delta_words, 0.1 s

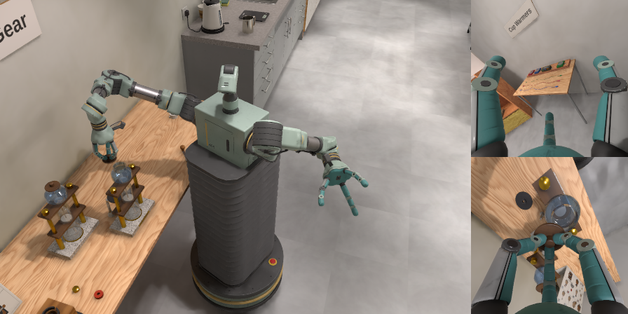R -544 1117 1285, 0 100 0, 12 0 -99, 12, tips 0 -14 146, 13 7 146, -12 7 146. L 337 955 877, 12 7 -99, -99 0 -12, 142, tips 0 82 147, 71 -41 147, -71 -41 147. Base. Camera 1500, -1 66 75, 100 1 0

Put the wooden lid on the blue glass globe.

R right 36 down 2 near 11 ccw 3 tipright 1 close 12t500507497i489493494m512495494 L right 1 near 1 tipaway 0 B500500500
